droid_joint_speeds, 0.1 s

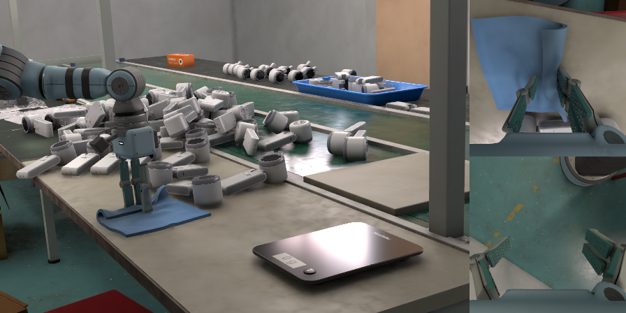R joints 31 24 83 23 -115 -3, 429 -354 865, 0 0 -100, 0 100 0, 120. L joints 2 48 82 49 -85 48, 321 467 774, 5 -2 -100, -81 58 -5, 36. Torso joints 363. Camera 908 -738 1163, -30 93 -23, 95 29 -6

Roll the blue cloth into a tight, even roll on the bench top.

[0.00, 0.00, 0.00, 0.00, 0.00, 0.00, 0.00, -0.03, 0.03, 0.02, 0.06, 0.04, 0.01, 0.68, 0.000]
